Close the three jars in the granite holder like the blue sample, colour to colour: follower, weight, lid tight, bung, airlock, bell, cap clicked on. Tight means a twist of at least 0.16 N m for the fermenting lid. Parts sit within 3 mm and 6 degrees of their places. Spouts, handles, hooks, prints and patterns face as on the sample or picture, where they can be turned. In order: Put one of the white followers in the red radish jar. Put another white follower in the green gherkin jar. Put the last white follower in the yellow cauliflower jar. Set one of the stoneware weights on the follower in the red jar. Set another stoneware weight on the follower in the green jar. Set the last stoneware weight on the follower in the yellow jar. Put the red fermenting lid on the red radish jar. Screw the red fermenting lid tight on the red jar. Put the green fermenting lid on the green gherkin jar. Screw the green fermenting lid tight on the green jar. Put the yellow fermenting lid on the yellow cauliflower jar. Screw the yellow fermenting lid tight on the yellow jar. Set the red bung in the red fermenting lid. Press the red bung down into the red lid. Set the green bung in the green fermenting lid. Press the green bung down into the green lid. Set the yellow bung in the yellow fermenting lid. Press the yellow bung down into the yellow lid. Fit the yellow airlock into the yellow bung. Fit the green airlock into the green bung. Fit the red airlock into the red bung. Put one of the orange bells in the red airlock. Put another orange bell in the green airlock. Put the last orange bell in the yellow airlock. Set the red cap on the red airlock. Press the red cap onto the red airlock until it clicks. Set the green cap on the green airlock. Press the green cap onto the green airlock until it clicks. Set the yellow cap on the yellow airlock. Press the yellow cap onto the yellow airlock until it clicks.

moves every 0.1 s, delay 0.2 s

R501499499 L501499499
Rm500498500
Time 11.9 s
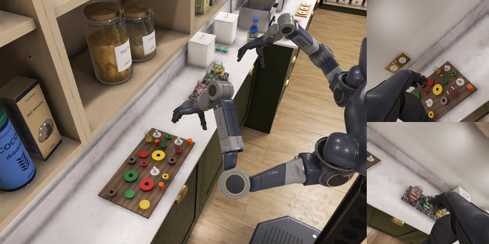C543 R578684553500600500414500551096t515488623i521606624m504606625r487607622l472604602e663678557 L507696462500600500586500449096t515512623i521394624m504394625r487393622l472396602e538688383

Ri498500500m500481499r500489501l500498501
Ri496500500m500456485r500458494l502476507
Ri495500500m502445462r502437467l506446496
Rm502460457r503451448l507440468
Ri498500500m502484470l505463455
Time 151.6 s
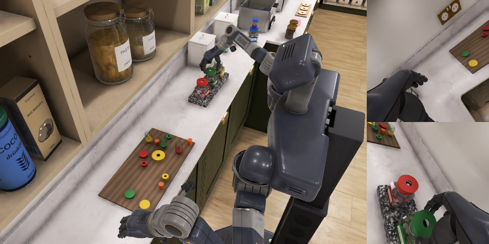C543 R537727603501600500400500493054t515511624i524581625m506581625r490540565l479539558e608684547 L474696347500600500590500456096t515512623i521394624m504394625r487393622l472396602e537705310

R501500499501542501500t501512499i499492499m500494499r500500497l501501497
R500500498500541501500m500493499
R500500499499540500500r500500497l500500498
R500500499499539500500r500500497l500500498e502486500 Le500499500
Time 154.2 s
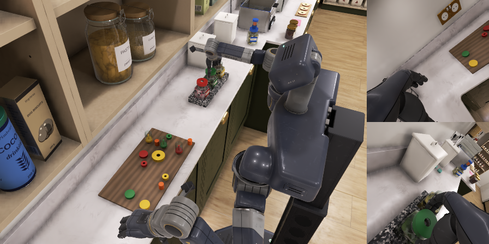C543 R537728603500600500498500600068t514505624i524588625m506589626r490541559l478540554e611679547 L474696347500600500590500456096t515512623i521394624m504394625r487393622l472396602e537705310

R501499500500455500500r500500502l500500502e522504493
R501499500500458500500r500500502
R501499500500460501500r500500502
R501500500500460501500r500500502l500500502e495515500
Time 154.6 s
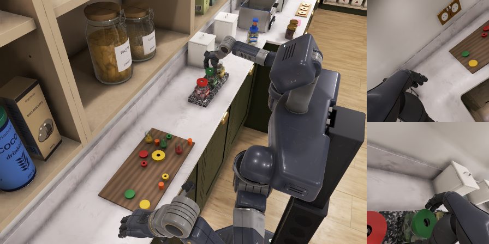C543 R537727603501600500434501575068t515505624i524588625m507589626r490541563l478540557e622683544 L474696347500600500590500456096t515512623i521394624m504394625r487393622l472396602e537705310

R502500500500459500500r500500502
R501499500500456500500r500500502
R500500499500456501500
R500500499501463501500l501499501
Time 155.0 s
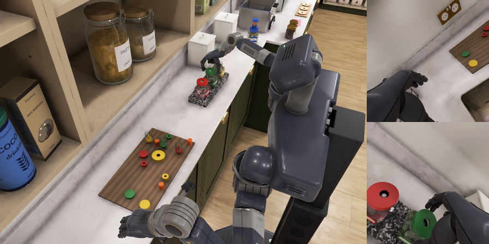C543 R537727603501600499402501522068t515505624i524588625m507589626r490541565l478540559e615688545 L474696347500600500590500456096t515512623i521394624m504394625r487393622l472396602e537705310

R501499499501472500500t500505500i500495500m500495500e468488506
R502499499501485500500
Rt500505500i500495500m500495500
Rt500504500i500495500m500495500
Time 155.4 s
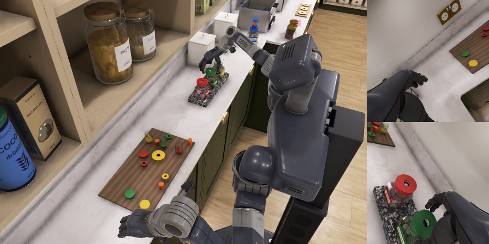C543 R537728603499600500402499480061t515508624i524584625m507585626r490540566l479539560e603685547 L474696347500600500590500456096t515512623i521394624m504394625r487393622l472396602e537705310

Rt500504500i500495500m500495500
Rt500504500i500495500m500494500
R500499500500503499500t500503500i500499500m500498499
R501499500500513499500t500508500i500498500m500497499r500500498l500501498
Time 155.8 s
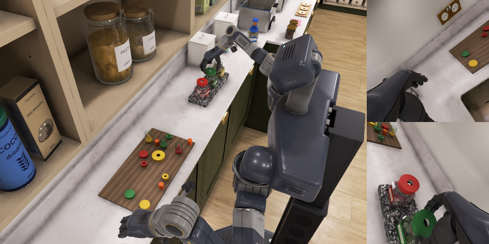C543 R537727603499600500402499479055t515511624i524581625m507581626r490540566l479539560e603685547 L474696347500600500590500456096t515512623i521394624m504394625r487393622l472396602e537705310

R502500500500524500500t500513499i499496500m499496499r500500497l501500497
R502500499500535500500t501512499l501500497e537506492
R501499499500542500500t501512499i499493499m500493499r500500497l501500497
R501499499500543501500r500500497
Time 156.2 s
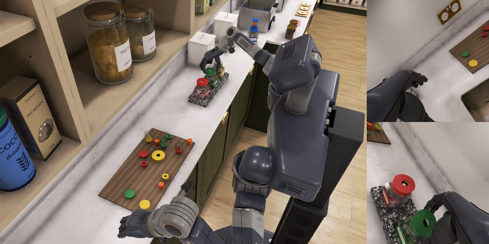C543 R537728603501600500400501506053t515512625i524581626m506581625r490540564l479539558e614687545 L474696347500600500590500456096t515512623i521394624m504394625r487393622l472396602e537705310

R500500499500542501500r500500497l500500498e518486496
R500500499500541500500r500500497l500500498e506491499
R501499499500542500500e496502501
R501499499499544500500r500501497l500501498
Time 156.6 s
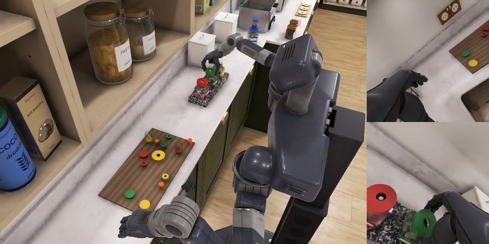C543 R537728603500600500424500565053t515512625i524580625m507581625r491540560l479539555e622684543 L474696347500600500590500456096t515512623i521394624m504394625r487393622l472396602e537705310

R500500499499546500500
R500500499500548500500e469489509
R501499499500549500500r499501499l500501499
R501499499500546500500
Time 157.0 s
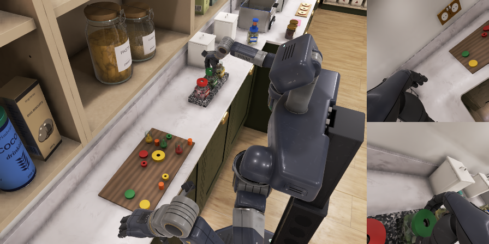C543 R537728603500600500490500600053t515512625i524580625m507581625r491541557l479540552e613682546 L474696347500600500590500456096t515512623i521394624m504394625r487393622l472396602e537705310

R500499499500537500500e463496504
R500499499500526500500t502512499r500501499l500501499
R501499498500513499500
hold
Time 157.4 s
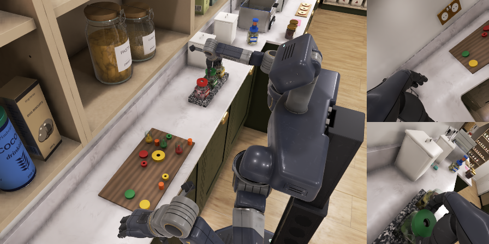C543 R537728603499600501541500591053t514512625i524580625m507580625r490542557l478541552e599680548 L474696347500600500590500456096t515512623i521394624m504394625r487393622l472396602e537705310

hold
hold
hold
hold
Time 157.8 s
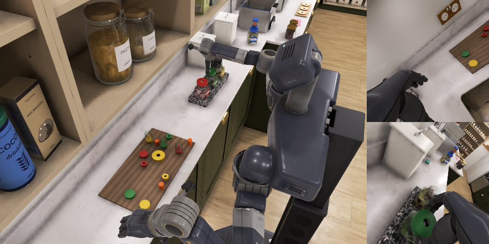C543 R537728603500600500547499588054t515512625i524581625m507581626r490542556l478542551e597680548 L474696347500600500590500456096t515512623i521394624m504394625r487393622l472396602e537705310

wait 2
Rt501507500i500496500m500496500
Rt500501500i500499500m500499500
R500499499t500499500i500501500m500501500
R500499499500498501500t500497500i500502500m500502500
R500499499500489501500t500496500i500503500m500503500
R501499499500477500500t500494500i500506500m500506500r500499501l500499501
R502500499500465500500t500496500m500506499r500497503l500500503e533502497
R502500499499456500500m500503500r500498506l500499503
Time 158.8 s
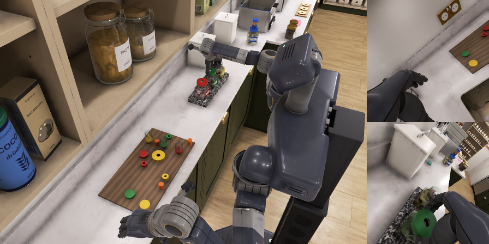C543 R537728603500600500536500593060t515508625i524584625m507584626r490542556l478542551e602681548 L474696347500600500590500456096t515512623i521394624m504394625r487393622l472396602e537705310

R502499499500452500500l501498505e538505492
R501499500500452501500r500500503
R501499500500455501500r500500502l500500503e521509493
R501500500500459501500r500500502l500500502e513506495
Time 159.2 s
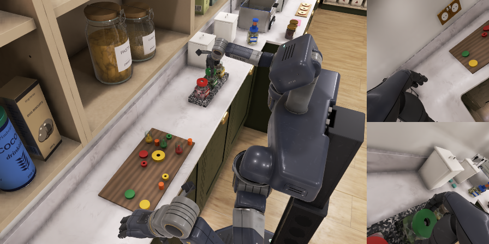C543 R537728602501600500470500595068t515505625i524588625m507589626r490540562l478540556e618684545 L474696347500600500590500456096t515512623i521394624m504394625r487393622l472396602e537705310

R501500500500460501500r500500502
R501499500500460500500r500500502
R501499500500459500500r500500502l500500501
R501500499500456500500
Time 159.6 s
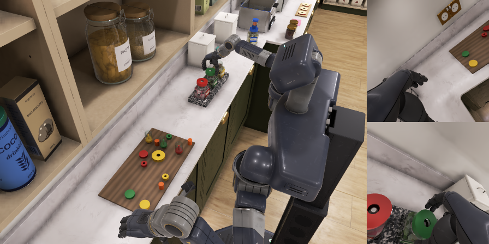C543 R537728602500600499419501559068t515505625i524588625m507588626r490540564l478540558e620688543 L474696347500600500590500456096t515512623i521394624m504394625r487393622l472396602e537705310

R501500499501456500500e466495510
R500499499501463501500l501499501
R501498500501472501500t500504500i500495500m500495500
R501499499500485500500
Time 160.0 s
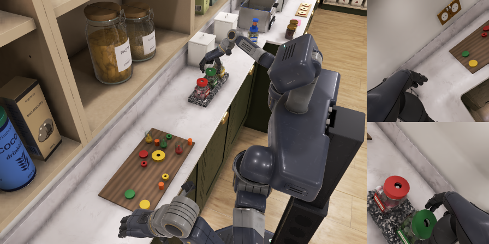C543 R537728603500600500400500493068t515505625i524588625m507588626r490540566l478539559e607687547 L474696347500600500590500456096t515512623i521394624m504394625r487393622l472396602e537705310

Ri500495500m500495500
Rt500504500i500495500m500494500
Ri500495500m500494500
Rt500504500i500495500m500494500
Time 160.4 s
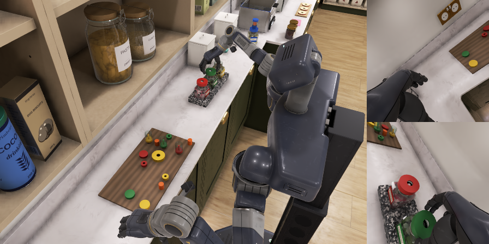C543 R537728602500600500402500479058t515509625i524582625m507582626r490540566l479539560e602686547 L474696347500600500590500456096t515512623i521394624m504394625r487393622l472396602e537705310

R501500500500503500500t500500499i500499500m500498499
R502500500500512500500t500505500i500498500m500497499l500500499
R502500500501524500500t501510500i499497500m499496499r500500497l500500497
R502499500501535500500t501513500i499495500m499494499l501500497e538506492
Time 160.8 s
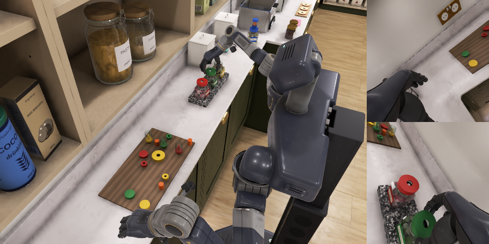C543 R537728603500600499401500488055t515509624i524579625m507580626r490540566l479539560e605687547 L474696347500600500590500456096t515512623i521394624m504394625r487393622l472396602e537705310

R502499499500542500500t501511499i499495499r500500497
R501500499500544500500t500511499i499493499m500492498r500500497l501501497
R501500499500542500500r500500497
R501500499500541500500r500500497l500500498e506499498
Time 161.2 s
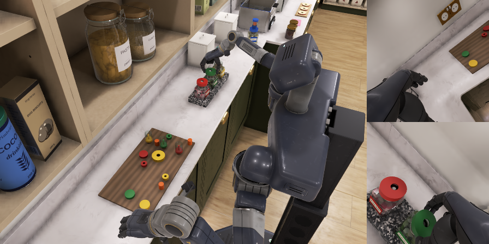C543 R537728603500600500408500538053t515512625i524580625m506580626r490540563l479539557e620688544 L474696347500600500590500456096t515512623i521394624m504394625r487393622l472396602e537705310

R501500499500543500500r500500497l500500498
R501499499500545500500
R501499499500547500500
R501500499500549500500t502511499r500501498l500501498
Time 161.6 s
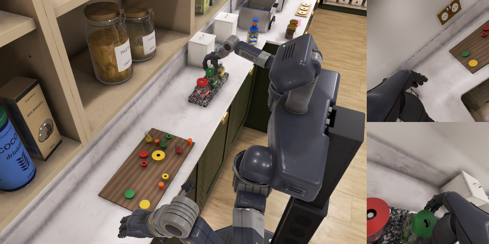C543 R537728603500600500449500586053t514512624i524579625m506580625r490540559l479540553e619686544 L474696347500600500590500456096t515512623i521394624m504394625r487393622l472396602e537705310

R501500499500549499500
R501499498499545499500e457494507
R500499498499537499500r499502499l500501499
R500499498500525499500
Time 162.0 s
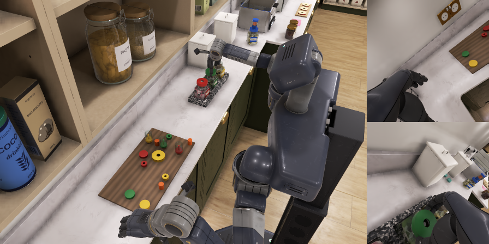C543 R537728603499600500519500598053t515512624i524579625m506580625r491540557l479541551e604684547 L474696347500600500590500456096t515512623i521394624m504394625r487393622l472396602e537705310

R501498497500511499500
hold
hold
R500499498t500509499i499494499m500494499r500501500
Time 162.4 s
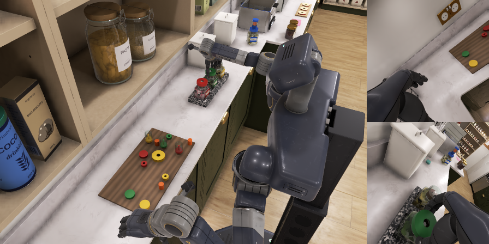C543 R537728603500600500547500588053t515511624i524579625m506580625r490542556l478542551e597683548 L474696347500600500590500456096t515512623i521394624m504394625r487393622l472396602e537705310

R500499499499501500500t500503500i500498500m500498500
Rt500499500i500501500m500501500r500499500
R500499498500498500500t500498500i500502500m500502500r500499500
R500499498500488500500t500497500i500503500m500503500
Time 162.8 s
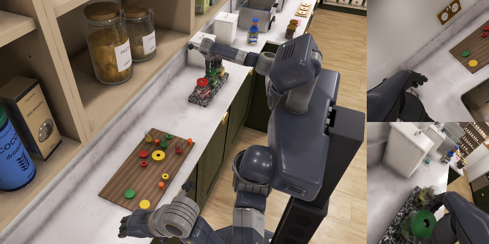C543 R537728603500600500548500588055t515511624i524580625m506581626r490542556l478541551e597683548 L474696347500600500590500456096t515512623i521394624m504394625r487393622l472396602e537705310

R501499499500477500500t500496500i500504500m500503500e523500499
R501499499500465500500t500496500i500507500m500506500r500499502l500499503
R502499499500456500500i500505500r500499506e540503494
R502500499500452501500m500503500r500499505l501498506
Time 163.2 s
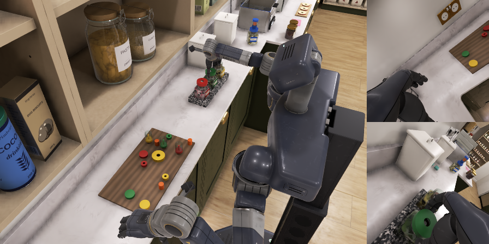C543 R537728602500600500507500600066t515506624i524587625m506587626r490541558l478541552e606684547 L474696347500600500590500456096t515512623i521394624m504394625r487393622l472396602e537705310

R502500500500452501500l500500504
R501499500500454500500r500500502l500500503e521506493
R501499500500457500500r500500502l500500502e512502496
R501499500500458501500r500500502
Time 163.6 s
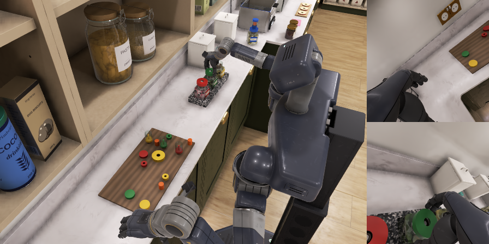C543 R537728602501600500446501584068t515505624i524588625m506589626r490540562l478540557e620687544 L474696347500600500590500456096t515512623i521394624m504394625r487393622l472396602e537705310

R501500500500458501500r500500502
R501500500500457500500r500500502l501500501
R501500500500455500500r500500502
R501500499500457500500e465492509
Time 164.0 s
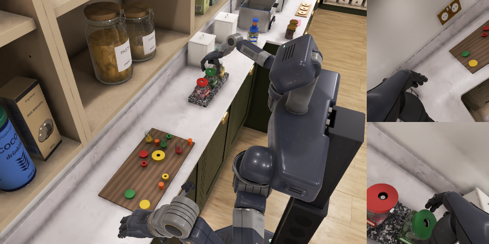C543 R537728603500600500406500535068t515505624i524588625m506589626r490540565l479540558e617691544 L474696347500600500590500456096t515512623i521394624m504394625r487393622l472396602e537705310

R500499499501464500500
R501498500501475500500t500505500i500495500m500495500l500499501
R501499499500488500500
Rt500505500i500495500m500495500
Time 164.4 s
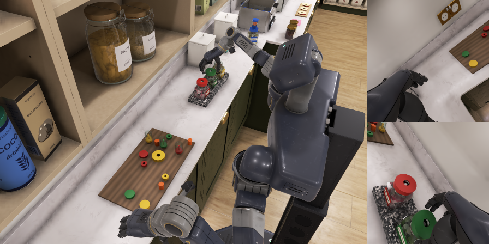C543 R537728603500600500402500482066t515506624i524587625m506588626r490540566l479539559e603687547 L474696347500600500590500456096t515512623i521394624m504394625r487393622l472396602e537705310

Rt500504500i500495500m500495500
Rt500499500i500495500m500495500
Ri500495500m500495500
R501500499500505500500t500502500i500499500m500499499
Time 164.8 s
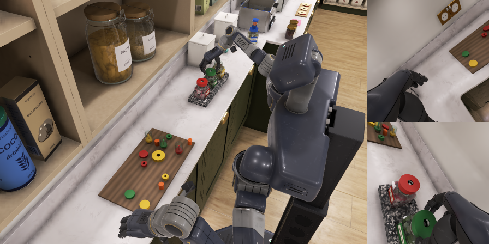C543 R537728603500600500402500479056t515510624i524581625m506581626r490540566l479539560e601686547 L474696347500600500590500456096t515512623i521394624m504394625r487393622l472396602e537705310

R502500500500515500500t501508500i499498500m500498499r500500499l500501499
R502499500500526500500t501513500i499496500m500496499r500500497l501500497e531509494
R502499499501537500500t501512499i499494499m500494499l501500497
R501499499501543500500i499493499m500493499r500500497l501500497
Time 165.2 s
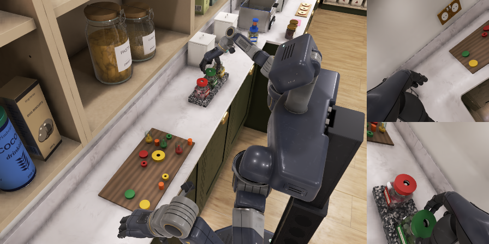C543 R537728603501600500400501509053t515512625i524581626m506580625r490540564l479539558e609689546 L474696347500600500590500456096t515512623i521394624m504394625r487393622l472396602e537705310

R501499499500544501500i499492499r500500497l501500497e527495493
R500500498500543501500r500500497e516493496
R500499498499543500500r500500497l500500498e501503499
R500499499499544500500
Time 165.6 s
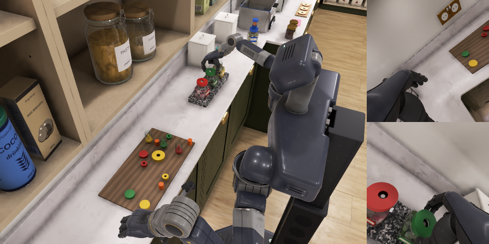C543 R537728603500600500422500562053t514512624i524580625m506580625r490540561l480539555e621688543 L474696347500600500590500456096t515512623i521394624m504394625r487393622l472396602e537705310

R501500499500546500500t503511499r500501497l500500498
R501499498500548500500
R500499498500549500500
R500499499500549500500t501511499r499501499l500501499e458491509
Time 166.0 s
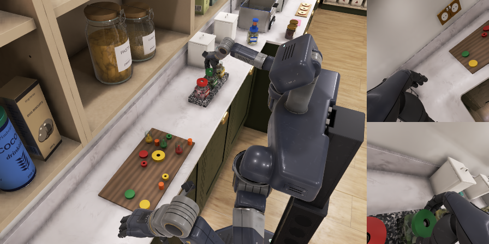C543 R537728603500600500480500598053t515512624i524580625m506580625r491540558l479539553e615688545 L474696347500600500590500456096t515512623i521394624m504394625r487393622l472396602e537705310

R500499498500542499500
R500499498499533499500
R500499498499521500500t502511499i500494499r500501499l500501499
hold
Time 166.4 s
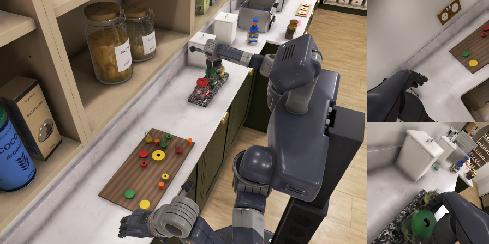C543 R537728603500600500541500591053t514511624i524580625m506580625r490541557l479540552e599686548 L474696347500600500590500456096t515512623i521394624m504394625r487393622l472396602e537705310

hold
hold
Rt502510499i499494500m500494499r500501500l500501500
Rt501504500i500497500m500497500
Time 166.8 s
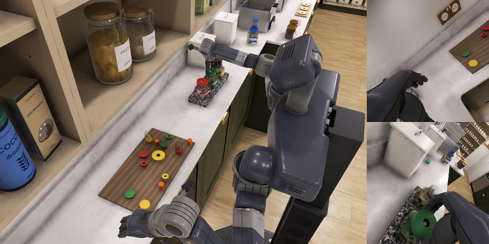C543 R537728603500600500547500588053t514512624i524580625m506580625r490542556l478541551e597686548 L474696347500600500590500456096t515512623i521394624m504394625r487393622l472396602e537705310

R500499499500501500500t500499500i500501500m500501500r500499500l500499500
R500499499500499500500t500498500i500502500m500502500r500499500l500499500
R500499498500489500500t500497500i500503500m500503500
R501499499500479500500t500496500i500503500m500503500e522499499
R502499499500468500500t500495500i500506500m500506500r500500503l501499502
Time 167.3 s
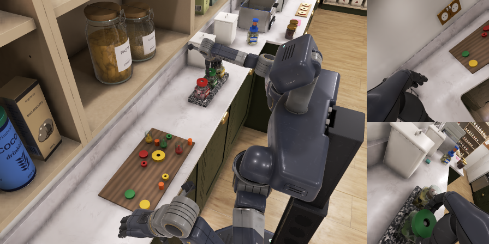C543 R537728603500600500545500590057t514510624i524583625m506583626r490541556l478541551e599686548 L474696347500600500590500456096t515512623i521394624m504394625r487393622l472396602e537705310

R502499499499459500500t501497500i500504500r500499504l501499505
R502500499499456500500m500503500r499501505e537507492
R501500500500456501500r500499505
R501500500500456501500r500499505l500500502
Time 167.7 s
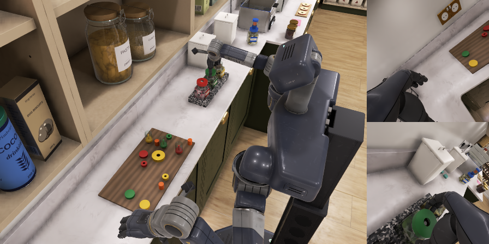C543 R537728602500600499493501600067t514506624i524588625m506588626r490541560l478540554e613687545 L474696347500600500590500456096t515512623i521394624m504394625r487393622l472396602e537705310

R501499500500456500500l500500502e515507494
R501499500500456500500r500500502
R501499500500457501500r500500501l500500502
R501500499500456501500
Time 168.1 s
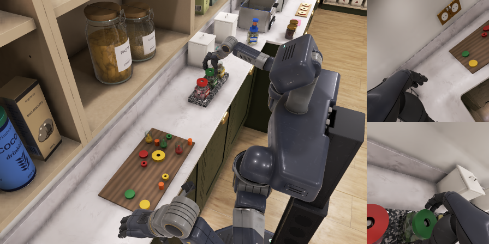C543 R537728603501600499426501567068t515505624i524588625m506589626r490540565l478540558e620691543 L474696347500600500590500456096t515512623i521394624m504394625r487393622l472396602e537705310

R501500499501456500500l501500501
R500500499501463500500e475494507
R500499499500472501500t500504500i499496500m500497500
R501498499500484500500t500506500i499495500m500495500
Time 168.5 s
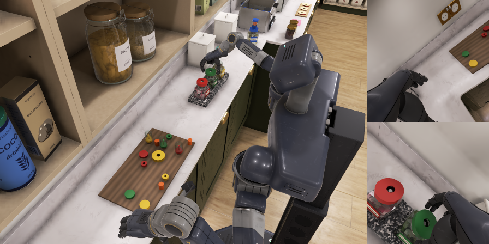C543 R537728603500600500401500517068t515505624i524588625m506589626r490540566l479540559e611692545 L474696347500600500590500456096t515512623i521394624m504394625r487393622l472396602e537705310

R502499499i500495500m500495500
R502499499501499500500t500505500i500495500m500495500
Rt500499500i500495500m500495500
Ri500495500m500495500
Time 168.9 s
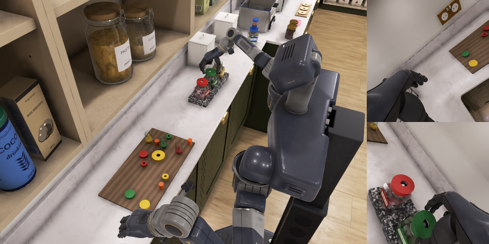C543 R537728603500600500400500497058t515510624i524582625m506584626r490540566l479540559e608690546 L474696347500600500590500456096t515512623i521394624m504394625r487393622l472396602e537705310

R501500500500502500500t500502500i500499500m500499500
R501500500500510500500t500507500i500498500m500498499r500500499
R502499499500520500500t501512500i499496500m500496499r500500497l500500497
R502499499500531500500t501513499i499495499e525503494
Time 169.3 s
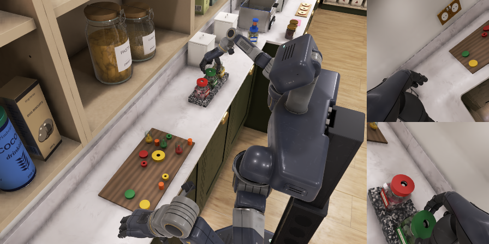C543 R537728603500600500400500500056t515509624i524580625m506580626r490540566l479540559e609691546 L474696347500600500590500456096t515512623i521394624m504394625r487393622l472396602e537705310

R501500500500540500500i499493499m500493499r500500497
R501500499500543500500i499492499r500500497l501501498e518503494
R501499499500543500500l501501498
R500499499500544500500r500500497l500501498
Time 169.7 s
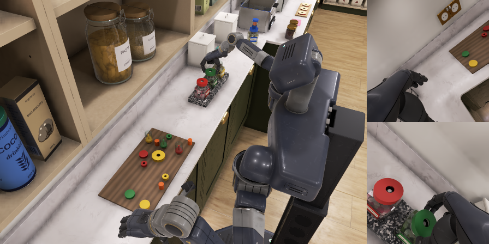C543 R537728603500600500413500549053t515512624i524580625m506580625r490540562l479540556e619693543 L474696347500600500590500456096t515512623i521394624m504394625r487393622l472396602e537705310

R501499499500545500500
R501499499500545501500r500501497l500500498
R501499499500545500500
R501499499499546500500t504511499l500501498
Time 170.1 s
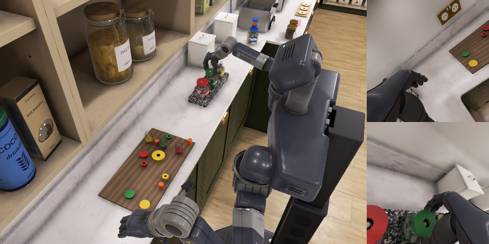C543 R537729603500600500462500592053t513512624i524580625m506580625r490540559l479541554e616690544 L474696347500600500590500456096t515512623i521394624m504394625r487393622l472396602e537705310

R501499499499545500500t507511499r500501499e459491508
R501499498500539500500e464487506
R501499498500531499500t509512499r499501499l500500499
R502499498499518499500
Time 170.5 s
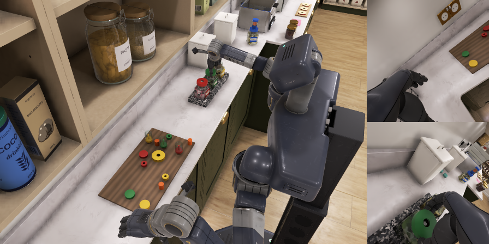C543 R537729603499600500526500596053t512512624i525579625m507581626r490541557l478542552e601687547 L474696347500600500590500456096t515512623i521394624m504394625r487393622l472396602e537705310

R503499497499507500500
Rt504510500m499491498r500501499
hold
Rt503509500i498494500m499492499
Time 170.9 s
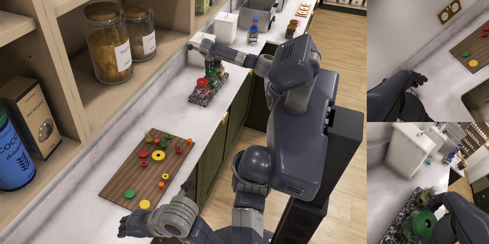C543 R537728603500600501546500589052t516513624i525579625m507581626r490542556l478542551e597686548 L474696347500600500590500456096t515512623i521394624m504394625r487393622l472396602e537705310

Rt501504500i499498500m500497500
Rt500500499i500501500m500501500r500499500
Rt500498500i500502500m500502500
Rt500497500i500503500m500503500
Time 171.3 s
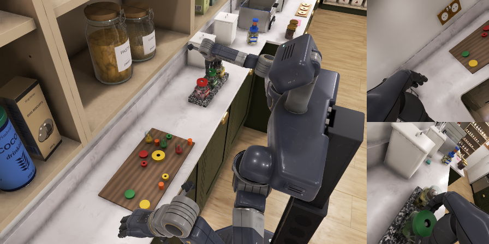C543 R537728603500600501547500588053t516512625i525580626m507582626r490543556l478542551e597686548 L474696347500600500590500456096t515512623i521394624m504394625r487393622l472396602e537705310

R501500499499494500500t500496500i500503500m500504500
R501499500500484500500t500495500i499507500m500505500r500499504l500499503
R501499500500473500500r500499503e526502498
R501500499500465500500i499503500r500499507l501498506
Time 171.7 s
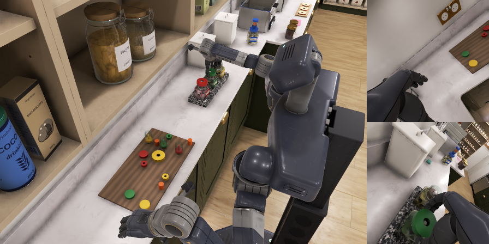C543 R537728603500600500540500591061t516509624i525584626m507586626r490541556l478542551e600687547 L474696347500600500590500456096t515512623i521394624m504394625r487393622l472396602e537705310

R501500499500462500500m499500499l500500503e534504494
R501499499500462501500t499499500r500500503l500501503
R501499500500468501500r500500502l500500502
R501499500500476500500t500503500i500498500m500498500r500500503l501499503
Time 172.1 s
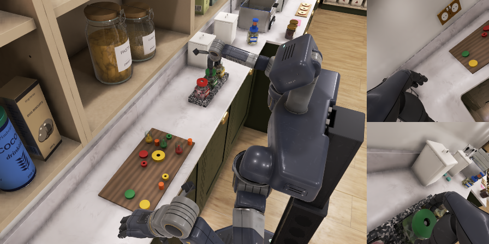C543 R537728602500600500481500598068t515505624i524588626m506588625r490540563l478540556e614689545 L474696347500600500590500456096t515512623i521394624m504394625r487393622l472396602e537705310

R501499500500486500500t500505500i500496500m500495500
Rt500505500i500496500
R501500499500499500500t500505500i500496500m500495500
Rt500505500i500496500m500495500e501498500
